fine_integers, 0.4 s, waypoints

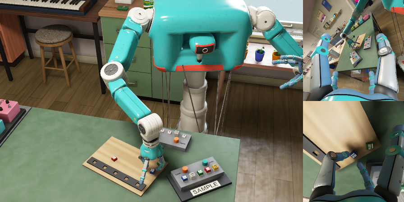R 579 -227 44, 0 1 -100, 42 91 1, 29, tips 0 -21 123, 96 0 108, 0 21 123, -96 0 109. L 369 284 322, 15 -97 -21, -99 -16 3, 126, tips 0 73 123, 73 0 123, 0 -73 123, -73 0 123. Base. Camera 1543 -213 1125, -79 -1 -62, 1 100 -2
57931,-22666,4395,6697,30665,145,2904,0,-2132,12333,9622,0,10838,0,2112,12327,-9613,0,10861,36923,28383,32184,15035,-12416,11871,12610,0,7273,12311,7281,0,12307,0,-7281,12307,-7281,0,12308,0,0,0

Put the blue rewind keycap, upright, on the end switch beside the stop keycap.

57890,-22618,2144,6802,30744,127,2926,0,-2142,12332,9630,0,10829,0,2124,12323,-9648,0,10843,36925,28386,32178,15033,-12421,11881,12610,0,7274,12311,7282,0,12307,0,-7282,12307,-7282,0,12307,4,-2,4
